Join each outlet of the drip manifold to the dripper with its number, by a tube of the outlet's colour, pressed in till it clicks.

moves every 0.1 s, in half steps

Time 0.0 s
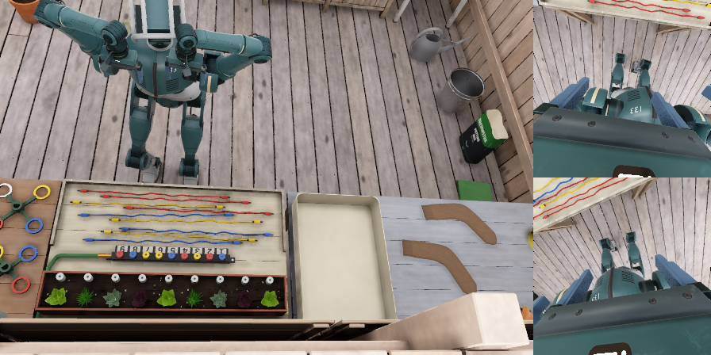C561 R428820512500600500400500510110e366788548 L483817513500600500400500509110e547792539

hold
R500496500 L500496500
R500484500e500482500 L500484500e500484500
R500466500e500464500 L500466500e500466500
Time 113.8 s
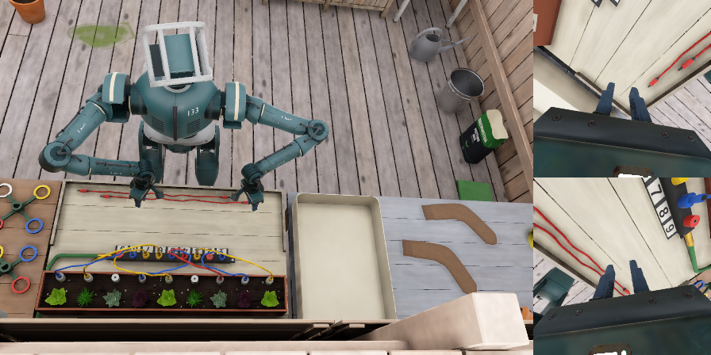C561 R442913433483597484465479409027e386824429 L556903433518597484459522589027e607839483

R436516536516482530500 L471540546520518470500
R436516536517482532500 L470540544520518470500
R436518536517482532500e501520496 L470540544520518470500
R436520536519484532500e494542500 L472542543520516470500
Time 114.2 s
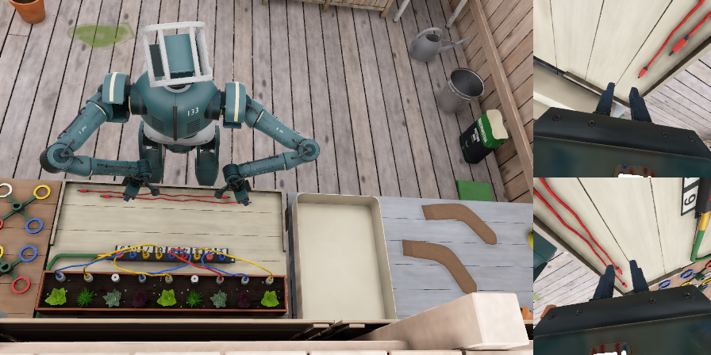C561 R429916441463592492482484403027e387826428 L549912443538592494476516596027e600847467

R437522534519484532500e488554502 L473544541521516470500e436542422
R441526530516484530500e500546500 L479546537520516470500e432528424
R448530526513484527500 L485546530516516473500e434520434
R460534518512486523500e515536495 L495546523514514478500e446514451
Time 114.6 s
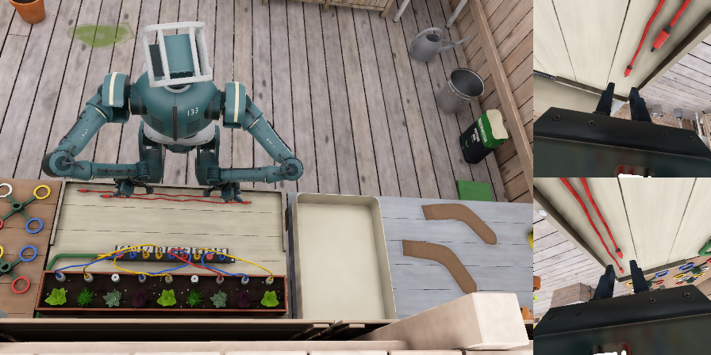C561 R416922447444583497497494400027e387835428 L545922451556583500490507599027e586854451

R472536510510490518500e506546500 L504544513511510484500e459508465
R480534504506494513500e499544504 L508536506509506489500e473504477
R488524502504496507500 L509524501506504492500e485504488
R496514499501498504500 L504514501
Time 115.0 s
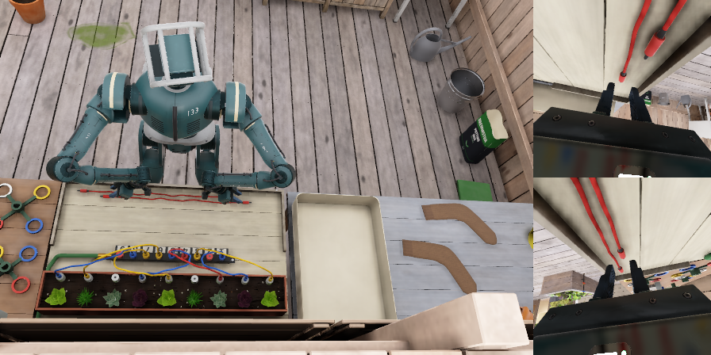C561 R411929449436577498502500400027e388843429 L546929452564577502496501600027e579856446

L503508501
R499502498
hold
hold
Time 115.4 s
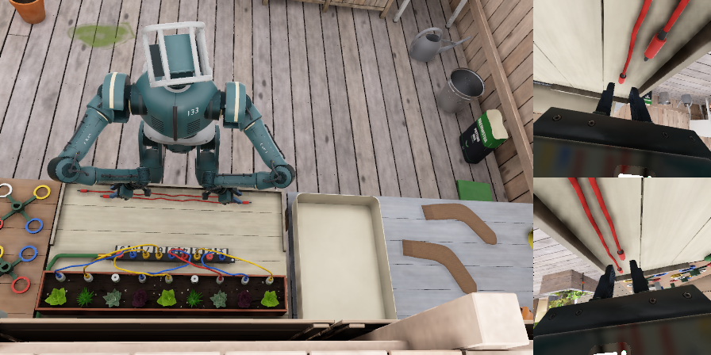C561 R411929448436577498503500400027e388844429 L546930453564577502496500600027e579856446

hold
R493512498 L508512499500498500500
R486524496500498500500 L516522499500496500500
R482530496e483522512 L523528499500496500500
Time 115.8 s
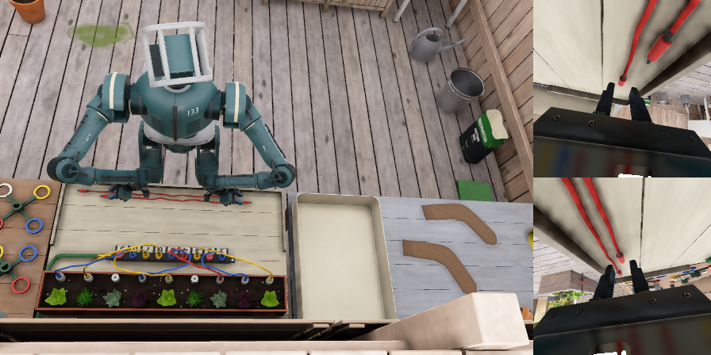C561 R410932448436577498503500400027e388845429 L548932452564577503495500600027e580857447

R480530496e471530520 L523530499
R478528497e473526520 L522528501
R480524498e476520516 L520522502
R489516497e482518515 L513514500
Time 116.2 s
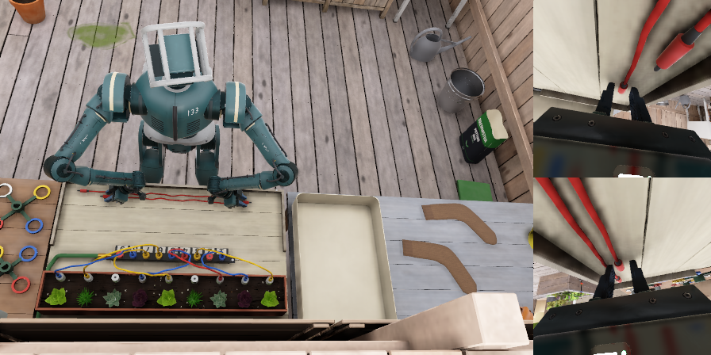C561 R405938447436577498504500400027e383850433 L552938453564577504494500600027e582858449

R494510500e485518513 L508510499
R496504499
hold
hold
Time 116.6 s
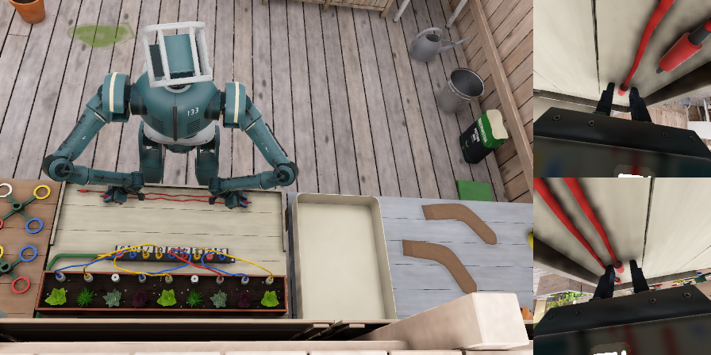C561 R404939447436577498504500400027e380852434 L553939453564577504494500600027e583858450

R500500500500500500473 L500500500500498500473
hold
L500500500500500500500
hold
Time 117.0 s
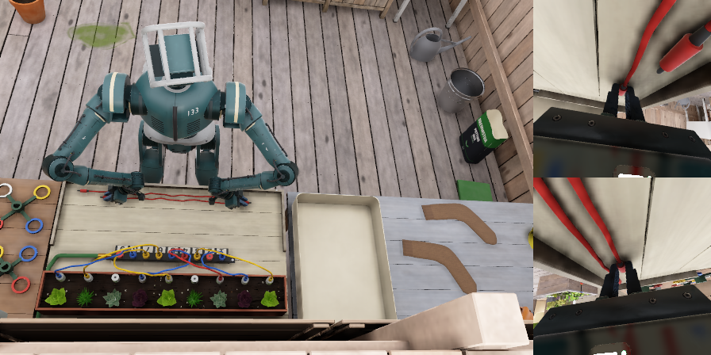C561 R404939447436577498504500400013e380852434 L553939453564577504493500600012e583858450

hold
hold
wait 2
R504482501501502496500 L500482500499498504500
R506462500501506491500 L500462500499494509500
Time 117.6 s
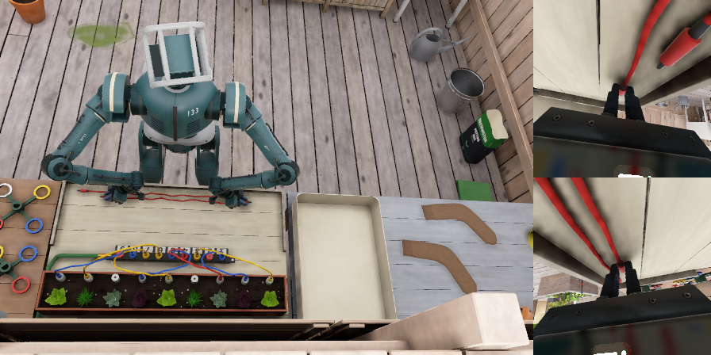C561 R405937447437578498503500400012e380851435 L553937452562578504493501600012e584857450

R512438498499510484500 L497440499499490515500
R515420495499514479500 L497424497497488522500
R523410486496518476500 L497418491494482525500
R528408478495522472500 L496422482492478526500
